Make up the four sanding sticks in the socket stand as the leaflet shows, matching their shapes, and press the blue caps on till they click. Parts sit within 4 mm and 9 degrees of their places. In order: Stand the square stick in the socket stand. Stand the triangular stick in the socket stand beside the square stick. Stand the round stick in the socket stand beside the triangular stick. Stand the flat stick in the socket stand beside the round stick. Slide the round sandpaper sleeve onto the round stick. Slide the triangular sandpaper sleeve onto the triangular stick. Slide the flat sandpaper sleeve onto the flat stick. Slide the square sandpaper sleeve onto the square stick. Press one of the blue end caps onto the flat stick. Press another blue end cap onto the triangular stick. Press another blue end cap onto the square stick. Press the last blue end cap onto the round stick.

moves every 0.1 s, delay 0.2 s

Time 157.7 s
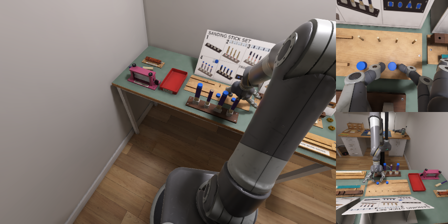C555 R609668397518590540591500457034t500470676i530622659m500528678r470625657e566538304

R500512500
R500510500
hold
R500504499t500504500i500503498m500497500
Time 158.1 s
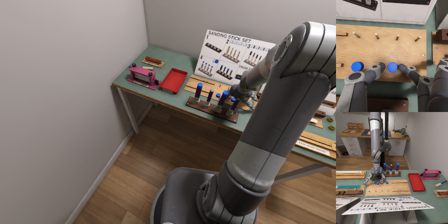C555 R608674397518590540591500457034t500470676i530622659m500528678r470625657e568540307

Rt500510500m500489500
Rt500507498i500501499m500490497r500497502
Rt500518494i500495504m500476491r500493506
Rt500528488i500493506m500463481r500493506
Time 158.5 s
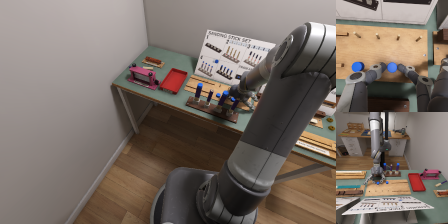C555 R608674398518590540591501458025t500474676i530624658m500522678r470625657e568540307

Rt500530486i500492506m500461479r500492506
R501502499t500529487i500492506r500492506
R501496499t500529487i500492506r500492506
R501488499i500492505r500492505
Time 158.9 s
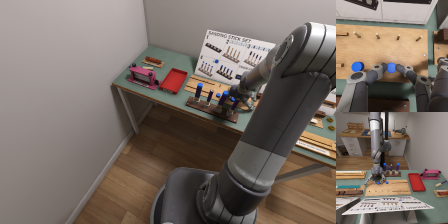C555 R608674397518590540591501458019t500476675i530616664m500519676r470616664e568540307

R499476498t500526489i500492505m500464482r500492505
R498466496t500521492i500492505m500471487r500492505
R495460490t500515495i500492505m500479492r500492505
R492457484t500514496i500492505m500481493r500491504e488480465
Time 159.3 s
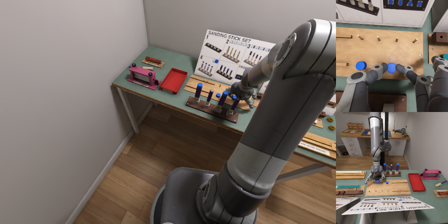C555 R608664396518590540590501457019t500477675i530606671m500520677r470605671e565536302

R489456479i500493503m500480492r500493504
R489457477t500517494i500497501m500476490r500494502
R488458477t500520492i500498500m500471487
R488460477t500523490i500497501m500467484
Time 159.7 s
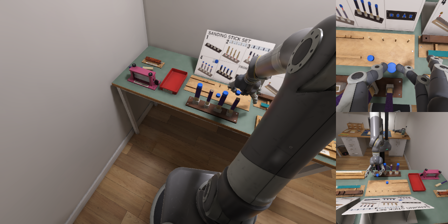C555 R604648389518590540590500457020t500477675i530597676m500520677r470597676e560530290

R489466478t500526488m500464481
R490474481t500528487m500460478r500501500
R492486485
R495496489
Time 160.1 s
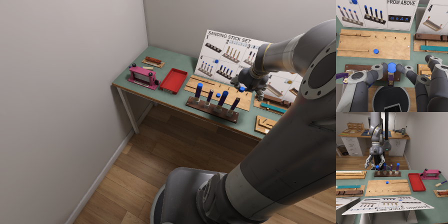C555 R599631379519590540590500457019t500477675i530595676m500520677r470594676e552524273

R497504495t500525488m500462480r500499500
R499509498t500520492i500497501m500470486r500496502
R500508500t500514495i500494502m500478491r500494502
Rt500511496i500497501m500482493r500497501
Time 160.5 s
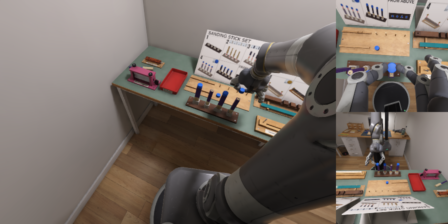C555 R597630375518590540590500457019t500478675i530594676m500520677r470594676e549523267

Rt500512496i500501500r500501500
Ri500503499r500503499
hold
Ri500502499r500502499
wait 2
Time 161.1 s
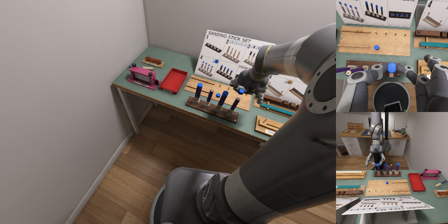C555 R597631375518590540590500457020t500477675i530593677m500520677r470593677e550523268

R497500494
R495500488
R494501486
R494503487499500499500
R496505492
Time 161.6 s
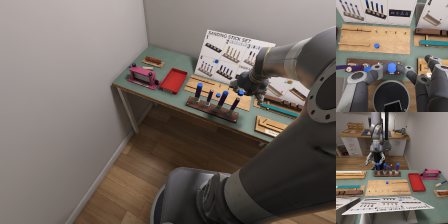C555 R595631372518590540590500457020t500477675i530594676m500520677r470594677e549523265

R498506497
R500507499
R500506500
R500503500
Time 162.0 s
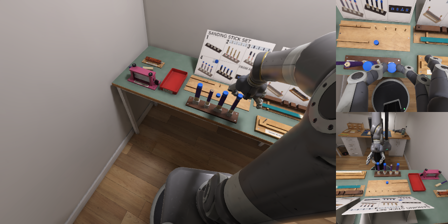C555 R594634369519590539591499457020t500477675i530594676m500520677r470594677e547522263

R500501500
hold
hold
R500503500
R500505500
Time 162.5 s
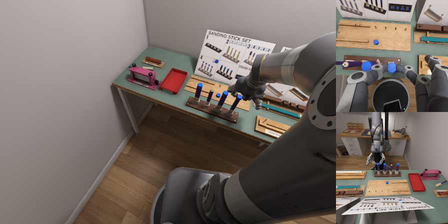C555 R594635369519590539590499457020t500477675i530594676m500520677r470594677e548522264

R500505500
R500506499t500515494m500477490r500501500
R500507499t500518493i500501500m500473488
R500508500t500521491m500469485
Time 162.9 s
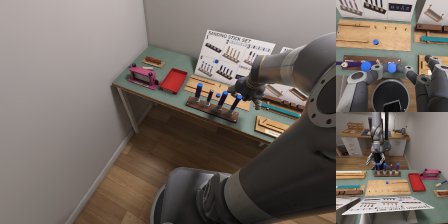C555 R594636369519590539591499457020t500477675i530594676m500520677r470594676e548523264

R500509500t500524490m500465483
R500511499t500526488m500461480
R500512499t500528487m500460478
R500513499
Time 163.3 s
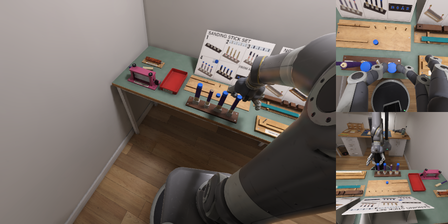C555 R594637369519590540591499458019t500478675i530595676m500520677r470595676e548523265

hold
R499513499
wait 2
R501501501500500500500
hold
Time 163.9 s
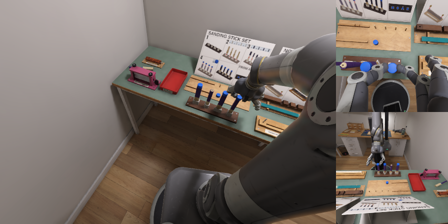C555 R594637370520589540591499458019t500479674i530595676m500521676r470595676e548523265

hold
hold
hold
R500500500
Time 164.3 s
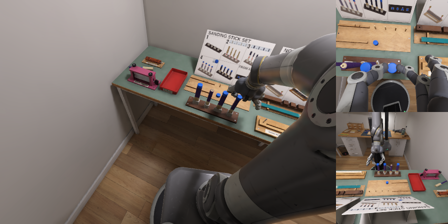C555 R594636370520589540591499458019t500478674i530595676m500521676r470595676e548523264

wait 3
Rt500521492m500468486
Rt500507498m500489497
Rt500499500m500501500
Rt500498500m500502500
Rt500497499m500502499
Rm500502500
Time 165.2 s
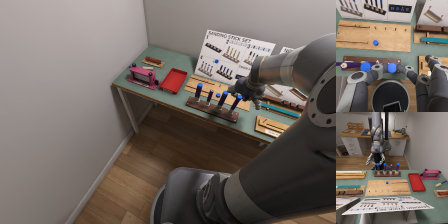C555 R594636369520589540591499458023t500477675i530595676m500523677r470595676e548523264

Rt500498500m500502500
hold
Rt500498501i500512494r500512494
R499500498499500501500t500497501i500517491m500502501r500517491
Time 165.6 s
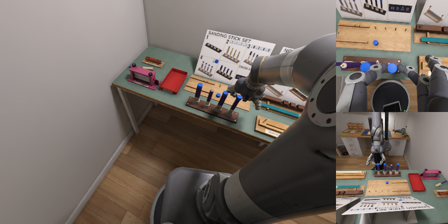C555 R594636369520589540591499458027t500474674i530595676m500525677r470595676e548523264

R498499497t500497501i500517490r500517490
R498490499t500497501i500515489m500502501r500515490
R497482502499499500500i500513490r500513490
R496486510499498501500i500510492r500510492
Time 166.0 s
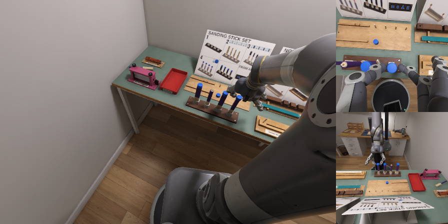C555 R594636369519590539591500458031t500472675i530610668m500526677r470610669e548523264

R496495519499497501500i500506495r500505495
R495507527499497500500r500504496
R494516532499496500500
R493523535499495501500r500503497
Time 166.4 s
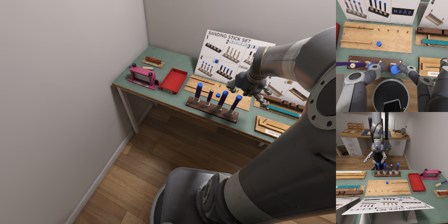C555 R592631373517591539592500460033t500470676i530623658m500527678r470622660e548523265

R493528536499494501500
R493532536499494501500r500503497
R493533534499494501500r500503497
R494535532499494500500r500503497
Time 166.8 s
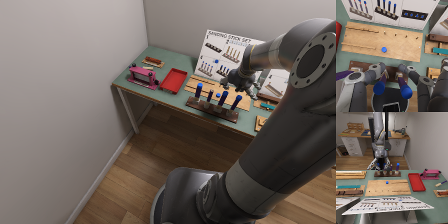C555 R589641388513592538594500467033t500470676i530624657m500527678r470620661e554526281

R494535529500495500500r500503497
R495532522500496501500r500506494
R497528515
R500521507501499500500
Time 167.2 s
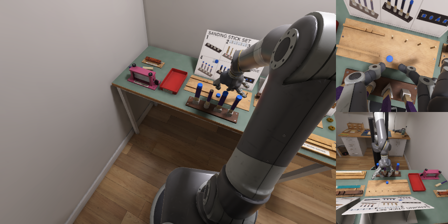C555 R586656402509593536597500475033t500470676i530624657m500527678r470618663e560534300

R500514502
R500507500
hold
R500500500
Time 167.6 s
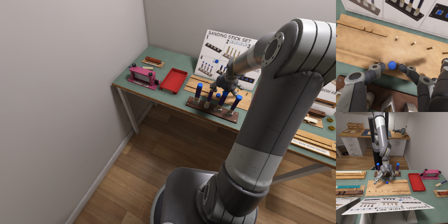C555 R586666407508593536597500478033t500470676i530624657m500527678r470619662e562539308

hold
hold
hold
R500505500
R500511500
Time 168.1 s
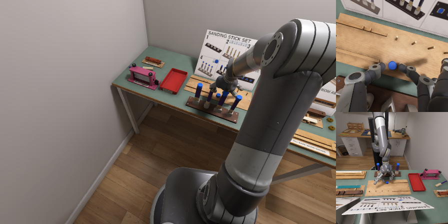C555 R586666407508593537597500478033t500470676i530624657m500527678r470619662e562539308

R500514500
R500513500
R500512500
R500510500
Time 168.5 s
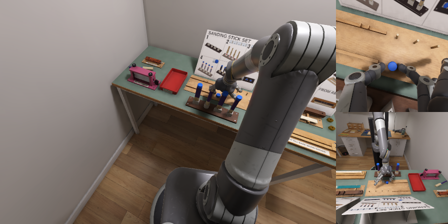C555 R586671407508593537597501477033t500470676i530624657m500527678r470619662e563540310

hold
R500503499t500504500m500496500
Rt500510500m500489500
Rt500507498i500498502m500490497r500505496
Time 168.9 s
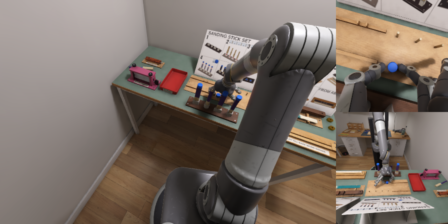C555 R586674407508593537597501478033t500471676i530624657m500527678r470619662e563542312

Rt500518494i500493506m500475490r500502499
Rt500527488m500463480r500497502
Rt500530486i500492506m500460478r500493506
R501501499t500529487i500492506r500492506
